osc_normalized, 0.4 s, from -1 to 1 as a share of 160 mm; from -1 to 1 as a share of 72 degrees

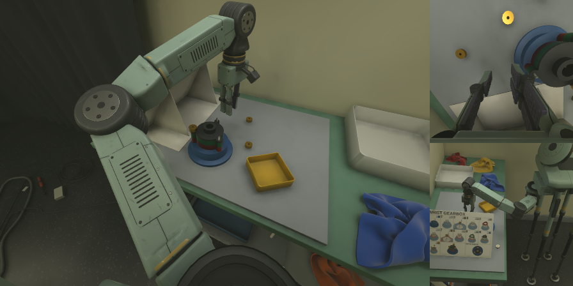R 731 130 134, 1 0 -100, -91 42 -1, 33. Base. Head 18 45. Camera 234 25 458, 67 22 -71, 31 -95 0

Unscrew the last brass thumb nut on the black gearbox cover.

[-0.467, 0.315, 0.113, -0.001, 0.001, -0.630, 0.45, 0.000, 0.000, 0.000, 0.000, 0.000]
